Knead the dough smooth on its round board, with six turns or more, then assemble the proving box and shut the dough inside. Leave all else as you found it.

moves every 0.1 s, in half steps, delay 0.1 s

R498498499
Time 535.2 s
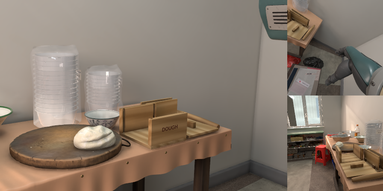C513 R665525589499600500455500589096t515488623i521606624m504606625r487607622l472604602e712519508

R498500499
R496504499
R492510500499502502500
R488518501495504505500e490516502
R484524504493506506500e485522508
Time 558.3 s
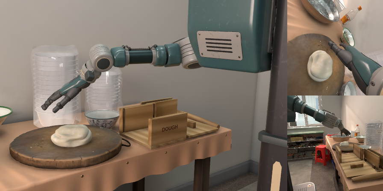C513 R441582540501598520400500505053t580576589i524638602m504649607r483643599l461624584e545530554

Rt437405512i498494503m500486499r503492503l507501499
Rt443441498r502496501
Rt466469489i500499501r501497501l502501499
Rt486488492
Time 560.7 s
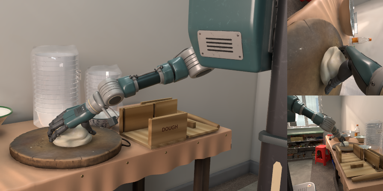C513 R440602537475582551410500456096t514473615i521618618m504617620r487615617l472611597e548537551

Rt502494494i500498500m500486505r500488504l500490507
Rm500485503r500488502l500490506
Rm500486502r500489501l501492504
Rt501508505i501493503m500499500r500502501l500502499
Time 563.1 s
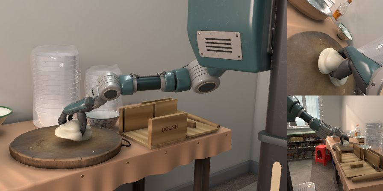C513 R440598538485598515406481527040t515519624i520573625m504573625r487583621l472576609e553548544

R498486500477530507500t501506499i500499500m500500499r500496501l501502500e500508490
R500492502477530507500t499499500i501506500m500506500l501507500
R500496500479528507500t500502500i501505500r500496500l501506500
R500498500479530507500t500506500m499502499r500495500l501504500
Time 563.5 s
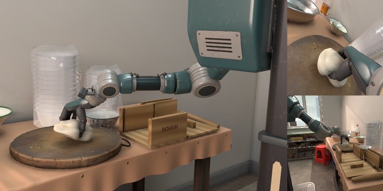C513 R439596538481598500417484553056t514509624i521580625m504579626r487582622l472580609e553552540

R501500498477530507500t501505500i500499500r500496499l500499500
R502500500477530507500t502521498i500491499m500494499r500498499l500495500
R502504500479530507500t504536493i500482497m500489498r500496499
R501512498477530506500t505546487i500477495m500486497r501494499
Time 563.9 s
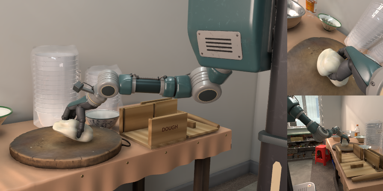C513 R439596539474596488432490572049t514514624i521578625m504579625r487582621l473579609e553556535

R503520497477528506500t505542487i499478495m500487497l500495500
R503524497481524505500t505535488i499479495m500487497r500495500l500497500
R505526497486518503500t504527492i499483497m500489498r500496500l500498500
R507522496492510500500t502509499i500497501m500502501r499505502l499507500
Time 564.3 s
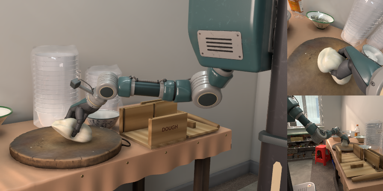C513 R438598539468593481444497583032t514526622i520573624m504574624r488581621l473579609e553558532

R507518494t501479503i501521502m500523502r499519501l498519496
R507516494495502497500t501463499i501532498m500534499r499524499l498524493
R505514497t502464497i500530496m499530498r499521497l500517493
R506510499t501471494i500524493m499525495r499518496l500512494
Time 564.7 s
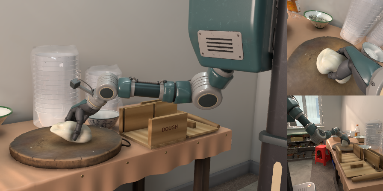C513 R439599538467592480446499584082t515501625i521598625m505598626r489601621l472601604e553559531

R504498499500500498500t500489497i500511496m499514496r498513497l500504497e500496508
R501472496505494497500t500498499i500501499m500502499r499504499e496486517
R499450496511486493500i500496502m500495502r500497501
R497442497518482490500m500494502
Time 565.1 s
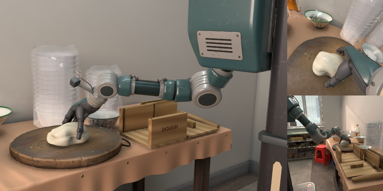C513 R439594538470594482443498582096t515484621i521611621m504613623r487613619l472607600e552557533

R497444495522478487500m500496501
R495450495521476485500
R497458497521478485500i500499500
R497468495518480490500
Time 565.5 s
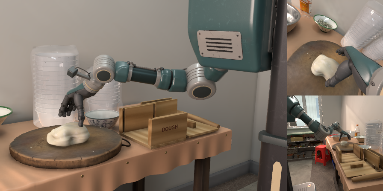C513 R439584538482598494430492571096t515485621i521609623m504610624r487611619l472607600e548551538

R499476494513486493500
R500488498507492494500
hold
R501500496500500500500
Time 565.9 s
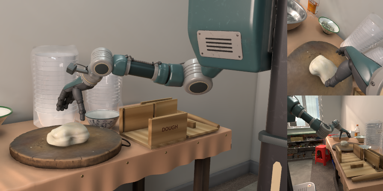C513 R439581538487599499424491565096t515485621i521608623m504609624r487611619l472607600e547549540

R501500496
Ri500501500
Rt520509502i501507497m500504500
Rt549541498i502517491m500513497r499507498l498502499
